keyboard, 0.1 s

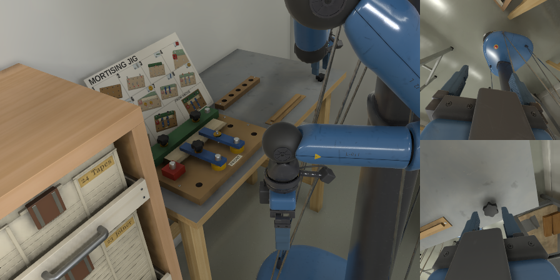R 358 744 1449, 0 100 1, 80 0 60, 52. L 85 671 597, 0 100 0, 14 0 99, 94. Base. Camera 1596, -6 58 81, 99 11 0

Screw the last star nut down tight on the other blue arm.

R> f3
